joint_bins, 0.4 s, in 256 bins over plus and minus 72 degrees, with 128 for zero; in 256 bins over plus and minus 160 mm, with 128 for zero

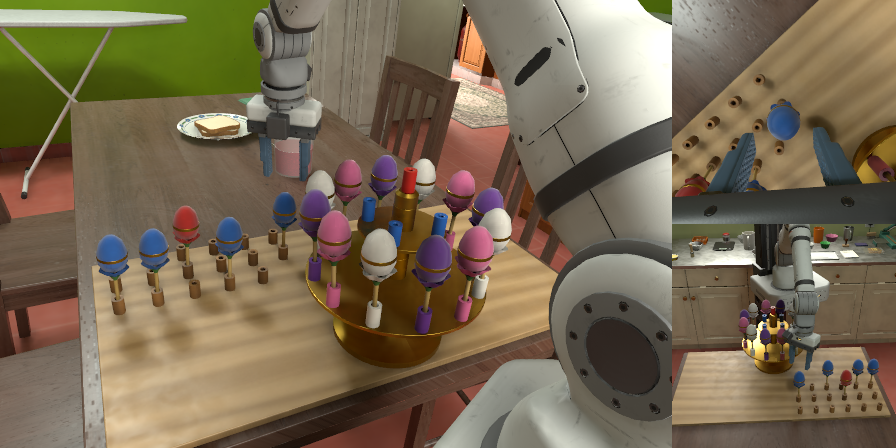R joints 22 44 86 -5 46 42, 638 -247 192, 4 -9 -100, -86 -50 1, 52. Torso joints 542. Base. Camera 77 297 535, 55 -68 -49, -75 -66 7

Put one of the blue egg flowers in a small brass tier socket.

128 130 128 128 125 128 120 128 128 128 128
